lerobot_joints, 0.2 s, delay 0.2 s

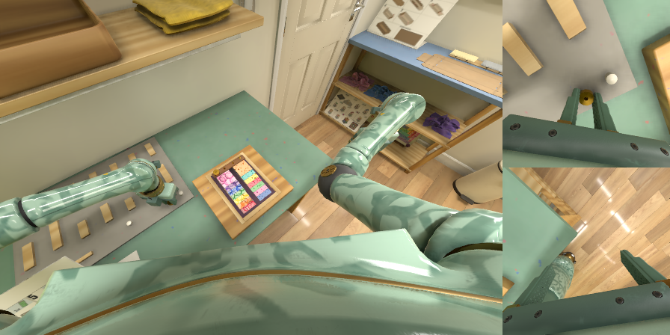R joints 44 -5 53 86 94 135 75, 438 -457 118, 0 0 -100, 0 -100 0, 110. L joints 45 54 -79 106 79 -84 69, 358 275 26, 0 1 -100, -18 -98 -1, 22. Torso joints 415. Base. Camera 109 -7 636, 51 -6 -86, -11 -99 0
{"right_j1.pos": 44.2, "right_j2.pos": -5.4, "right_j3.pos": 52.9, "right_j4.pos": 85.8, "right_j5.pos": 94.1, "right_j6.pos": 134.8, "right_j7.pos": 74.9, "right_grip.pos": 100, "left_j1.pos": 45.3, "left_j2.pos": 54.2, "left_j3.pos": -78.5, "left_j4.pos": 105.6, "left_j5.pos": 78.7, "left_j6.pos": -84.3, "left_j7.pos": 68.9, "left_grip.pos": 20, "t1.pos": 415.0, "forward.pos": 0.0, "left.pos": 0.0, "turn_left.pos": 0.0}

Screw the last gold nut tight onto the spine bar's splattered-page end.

{"right_j1.pos": 44.3, "right_j2.pos": -5.3, "right_j3.pos": 52.9, "right_j4.pos": 85.8, "right_j5.pos": 94.1, "right_j6.pos": 134.8, "right_j7.pos": 75.0, "right_grip.pos": 100, "left_j1.pos": 49.7, "left_j2.pos": 57.3, "left_j3.pos": -77.4, "left_j4.pos": 112.8, "left_j5.pos": 85.2, "left_j6.pos": -91.1, "left_j7.pos": 74.0, "left_grip.pos": 0, "t1.pos": 415.0, "forward.pos": 0.1, "left.pos": -0.1, "turn_left.pos": 0.0}
